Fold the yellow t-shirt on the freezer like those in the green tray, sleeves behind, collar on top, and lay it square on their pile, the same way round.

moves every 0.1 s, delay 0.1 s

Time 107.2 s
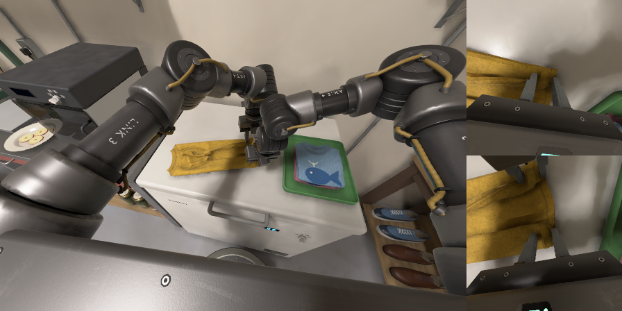C552 R525628341495594534599500514030e582537318 L521629368500600500599500514029e477538327

hold
R499503501500500500504
hold
hold
R500503501500500500495 L499504500500501500494
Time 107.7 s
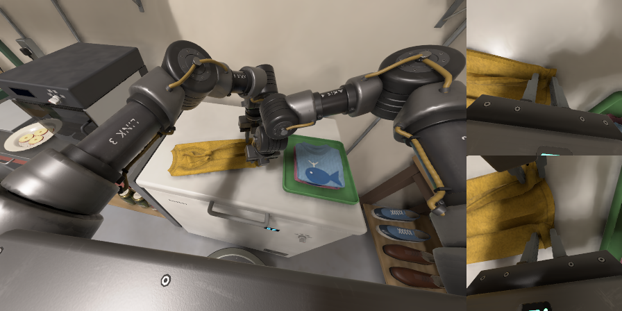C552 R524628341495594534599500514024e582537318 L521629368500600500599500514024e478538327

hold
R500504501
hold
hold
R500503501
R500503501499500500494 L499504501499500500495
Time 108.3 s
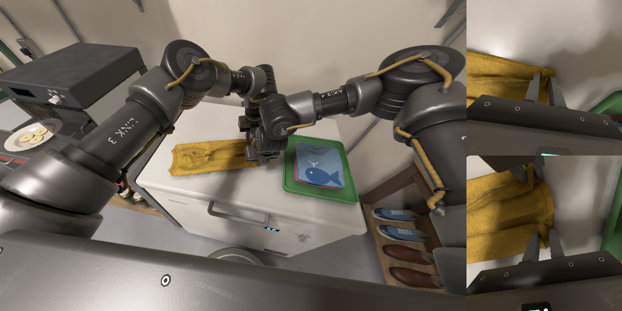C552 R524629341495594534599500514019e582537318 L521629368500600501599500513019e477538327

hold
hold
R500504501
R500504501500500500496 L499504500500500501495
hold
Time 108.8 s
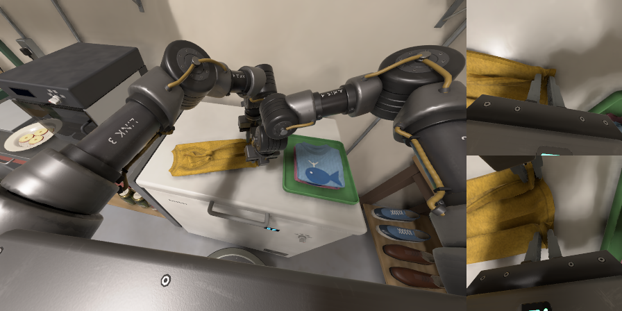C552 R524629341495594534599500514011e582537318 L521629368500600500599500514009e477538327

hold
R500503500 L500504500500500500500
R500503501499500499496 L500504500500500500497
R500504501
R500504501 L500504500500500500503
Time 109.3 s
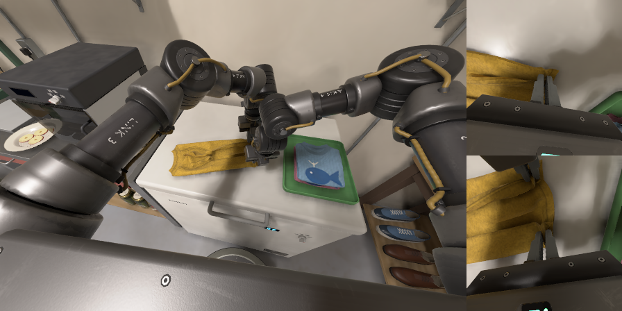C552 R524628341495594534599500514007e582537318 L521629368500600500599500514005e477538327

R500503500500500500500
L499504500500500500495
R500504501
hold
hold
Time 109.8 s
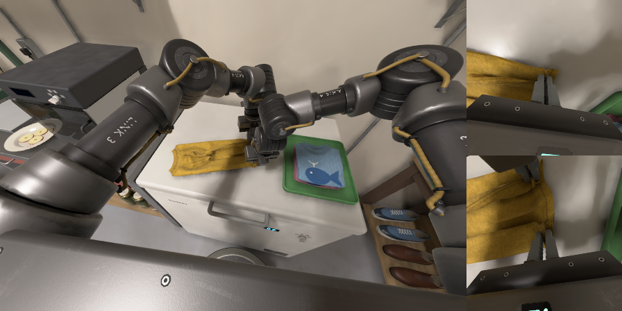C552 R524628341496594534599500514007e581537318 L521629368500600500599500514004e476538327

hold
R500503501
hold
hold
hold
R500504501
hold
R500503500
hold
R500504501
hold
hold
R500503501
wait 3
R500504501
hold
hold
R500503500
hold
R500504501
hold
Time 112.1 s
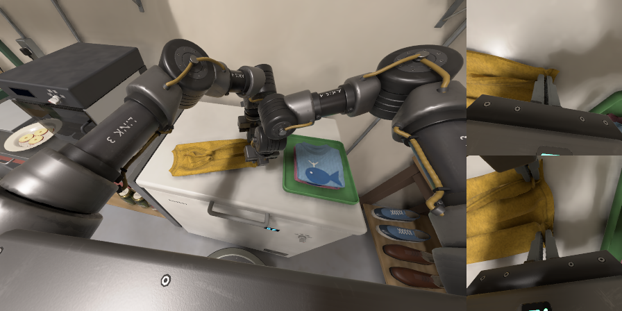C552 R524628341496594534599500514007e581537318 L521629368500600500599500514004e476538327

hold
R500503501
hold
hold
R500504501
hold
hold
hold
R500503501
hold
hold
R500504501
hold
hold
R500503500
hold
R500504501
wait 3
R500503501
hold
hold
R500504501
hold
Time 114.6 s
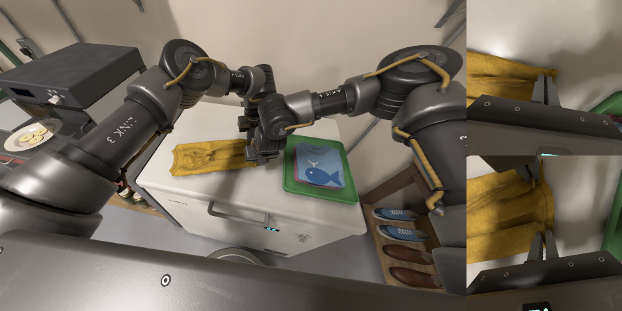C552 R524628341496594534599500514007e581537318 L520629368500600500599500514004e476538327

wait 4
R500500500 L499501501
R499496500 L498497500499500499500
R497491500 L496492500499500497500
R496487500 L495487500500500496500
R494484499 L494484499501500496500
R494484499 L493483499501500496500
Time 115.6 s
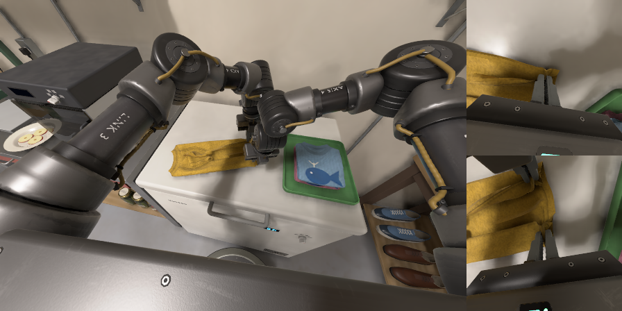C552 R523626340496594534599500514007e581534317 L519626368503600500599497514004e472535328

R493484499 L493484499500500496500
R493485499 L493485499500500496500
R493487499 L494487499500500496500
R494490499 L494490499
R497495499 L496494499500500498500
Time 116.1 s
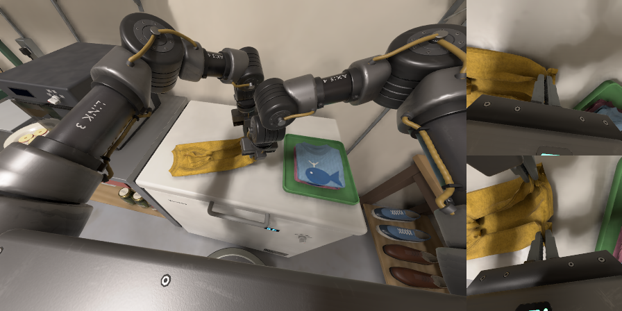C552 R520618340495594534599500514007e578529316 L516619367510600501599490514004e462529330

L499498499
R501500500
hold
hold
hold
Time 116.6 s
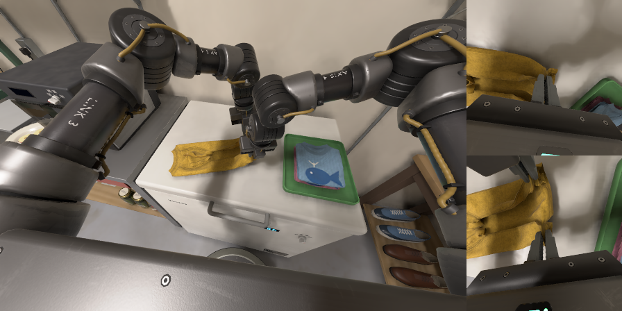C552 R519617340496594534599500514007e578528316 L515617367511599501598489514004e459528331

R498497500e496494499 L498497500
R496494499500500499500e492485497 L497493499501500498500
R493489499e487478495 L493488499501500497500
R490485498e486480495 L490485497501500496500
R487482498500500499500 L487482498501500495500
R485482497 L486482497501500494500
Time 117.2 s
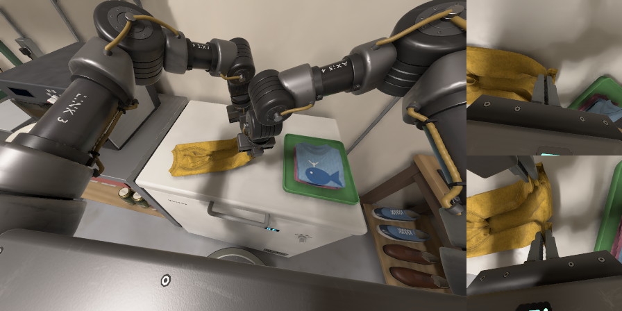C552 R517613340496594534599499514007e574522315 L513613367514599502598486513004e454525331

R484483497500500499500 L484483498501500494500
R483484497 L483484497501500495500
R481485497 L482484497501500495500
R481486497 L481485497500500494500
R480486497e478485493 L480487497500500494500
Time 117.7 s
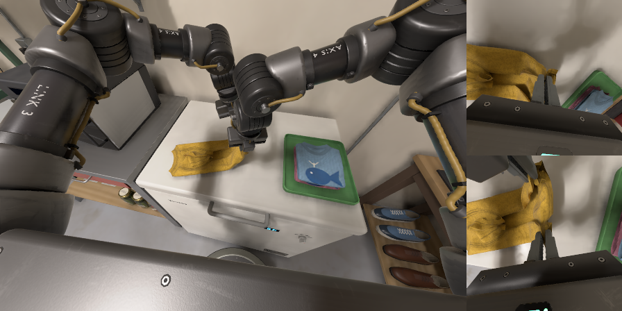C552 R510606338498594534599498514007e567516313 L506606366523597504596477513004e439521332

R480488497500500499500e476480490 L480488497500500494500
R479489497e475482490 L479489497501500495500
R478490496 L478489497501500494500
R478490497 L478490497501500494500
R478492497 L479492497500500494500
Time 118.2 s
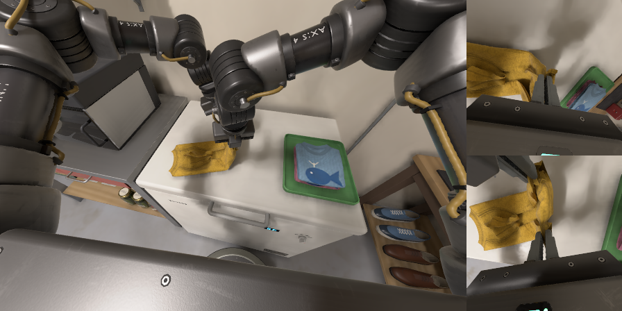C552 R500600337498594534599497513007e556509310 L496600364531595505594468513004e422519330

R479493497 L480494497500500495500
R482495497501500499500 L481495497500500496500
R486497498 L486496497501500497500
R490498498 L490498498501500497500e485499494
R495499499 Le491498496
